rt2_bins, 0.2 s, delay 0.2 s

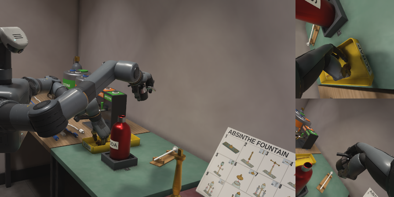R 601 -42 364, 25 43 -87, 46 74 50, 41, tips 16 17 124, 26 75 125, 6 76 125, -15 69 121. L 448 250 31, -4 55 -83, -71 57 41, 17, tips 17 -22 124, 25 -67 124, 6 -45 70, -13 -42 61. Base. Camera 377 -1412 681, 18 96 -24, 98 -16 7

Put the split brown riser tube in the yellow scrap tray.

0 128 128 128 128 128 128 183 129 128 128 128 128 128 128 128 128 128 128 128 128 128 128 128 128 128 218 128 128 128 128 128 128 128 128 128 128 128 128 128 128 128
